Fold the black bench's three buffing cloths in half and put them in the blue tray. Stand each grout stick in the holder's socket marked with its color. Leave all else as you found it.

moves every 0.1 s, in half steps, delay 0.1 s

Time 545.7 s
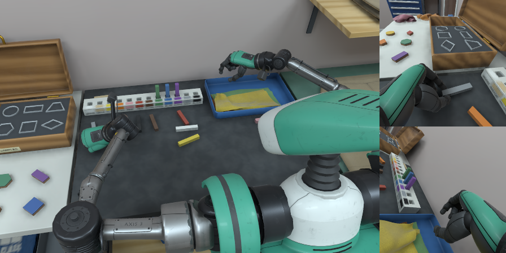C546 R533675483459588523423453543017t515524624i515569626m506543574r490540566l479539559e640660415 L417698424481579559595500531003t515467625i515440626m506456574r490459566l478461559e441655319

Lt500495498i501505498m500500499
Lt500494497i501507497m500500497r500500498l501499498
Lt500495498i501506498r500500497
Lm500500497l500500497
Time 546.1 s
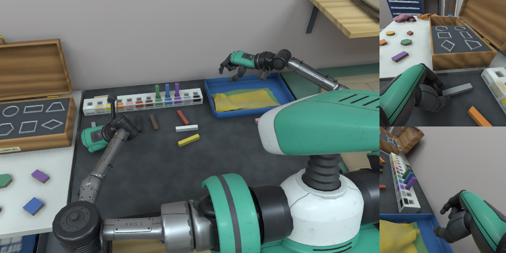C546 R533676483459588523423453543017t515524624i515569626m506543574r490540566l479539559e640660415 L417698424481579559595500531003t515466625i516441626m507456572r490459563l479460557e441655319

Lm500500497r500500497l500500498
Lm500500497l500500498
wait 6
L502494500
L502486498
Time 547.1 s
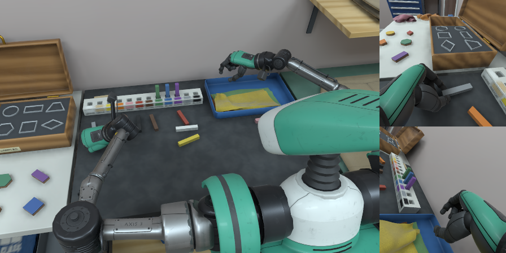C546 R533676483459588523423453543017t515524624i515569626m506543574r490540566l479539559e640660415 L417698424481579559595500531003t515466625i516441626m507456569r491459561l479460555e441655319

L500480498
L500478500
L500478500
L500480500500502500500
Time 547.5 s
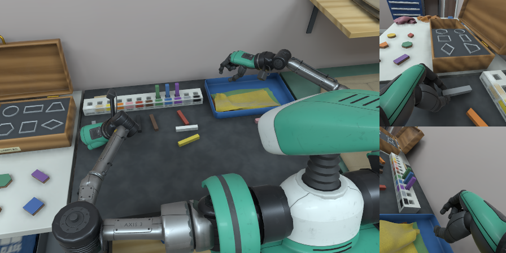C546 R533675483459588523423453543017t515524624i515569626m506543574r490540566l479539559e640660415 L417694424481579559595500531003t515466625i516441626m507456569r491459561l479460555e441655319

L506482503498508502500
L513482506497512506500
L515482508495516511500
L517484508495518511500
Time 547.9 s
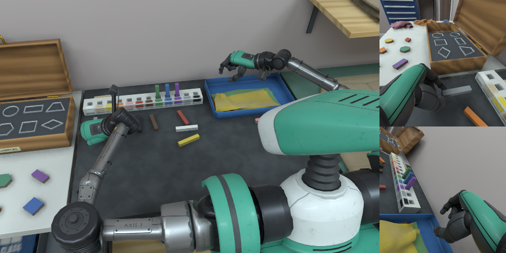C546 R533675483459588523423453543017t515524624i515569626m506543574r490540566l479539559e640660415 L419690425482579558597504524003t515466625i516441626m507456569r491459561l479460555e441654319

L519484510495520511500
L521482509495522511500t502494498
L522482511496524513500
L522482511496524513500
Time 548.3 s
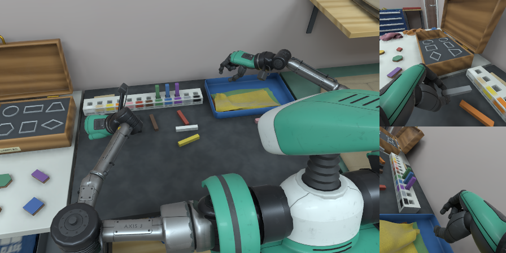C546 R533676483459588523423453543017t515524624i515569626m506543574r490540566l479539559e640660415 L423686427485580558599512508003t515466625i516441626m507456569r491459561l479460555e441654317

L524482511494526513500
L526482513494526515500
L526484513494528515500
L528484514494528515500
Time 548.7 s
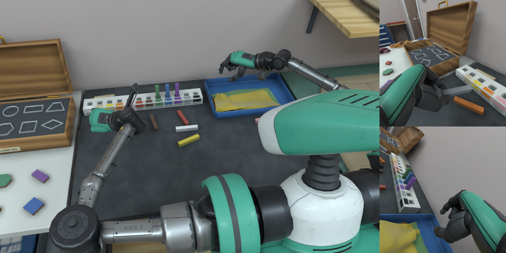C546 R533676483459588523423453543017t515524624i515569626m506543574r490540566l479539559e640660415 L429682431488582556596524485003t516466624i516441626m507456569r491459561l479460555e441653316

L528482514494528517500
L528482514492530517500
L528484514492532517500
L530484514494530515500
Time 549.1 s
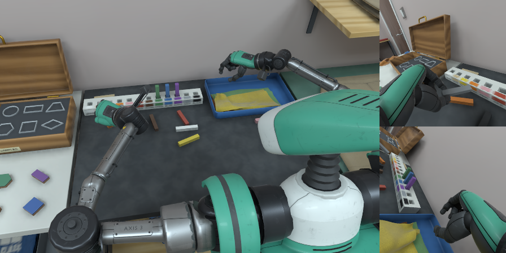C546 R533676483459588523423453543017t515524624i515569626m506543574r490540566l479539559e640660415 L435679433490583554588533466003t516466624i516441626m507456569r491459561l479460555e441652315

L530484514494530515500
L530482516492532517500
L530484516492532517500
L530486516492532517500t500495499
